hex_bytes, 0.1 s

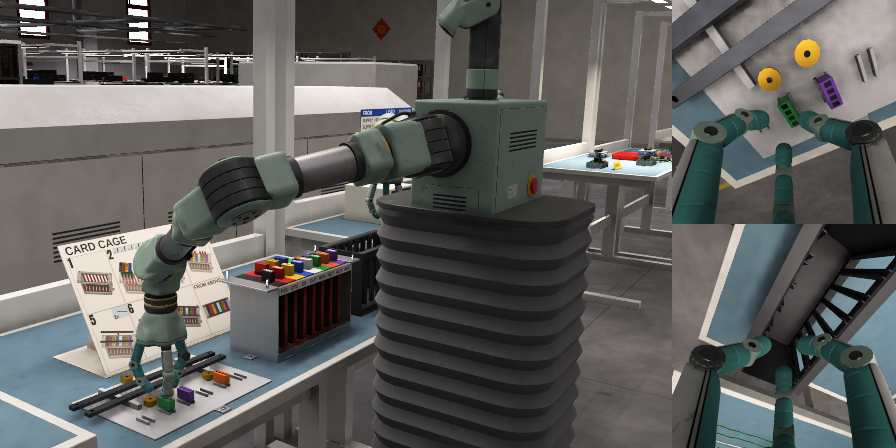R 147 376 2038, -1 100 0, -82 -1 57, 30, tips 0 -23 147, 20 12 146, -20 11 147. L -313 569 1271, -1 100 0, 57 0 82, 34, tips 0 25 146, 22 -13 147, -22 -13 147. Base. Camera 627, 0 20 98, 100 -2 0

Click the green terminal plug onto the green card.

800800800800800800C98800800800800800800800800800808818830800800800C1D800800800800800800800800800800800800
